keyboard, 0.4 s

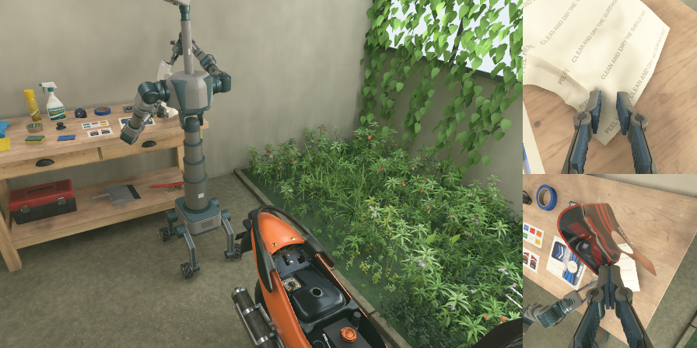R -645 669 2728, -49 87 -6, 58 38 72, 0. L -667 993 2481, 9 62 78, 99 0 -12, 21. Base. Camera 1332, 2 51 86, 100 -4 0

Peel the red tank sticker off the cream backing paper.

R> d1 r3 w3 L> x1
